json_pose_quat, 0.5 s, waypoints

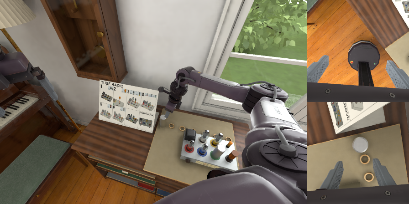R 526 -364 188, 16 9 -98, 60 -80 2, 56. L 494 137 549, 0 0 -100, 0 -100 0, 110. Base. Head -29 46. Camera 127 -41 799, 61 -33 -72, -48 -88 0
{"right": {"position": [0.526, -0.364, 0.188], "rotation": [0.017, -0.945, -0.314, -0.090], "gripper": 0.056}, "left": {"position": [0.494, 0.137, 0.549], "rotation": [0.001, -1.000, 0.000, 0.001], "gripper": 0.110}, "base": [0.000, 0.000, 0.000], "head": [-0.500, 0.799]}

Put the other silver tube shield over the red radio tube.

{"right": {"position": [0.562, -0.351, 0.131], "rotation": [0.024, -0.956, -0.282, -0.082]}, "left": {"position": [0.494, 0.137, 0.550]}, "head": [-0.499, 0.799]}
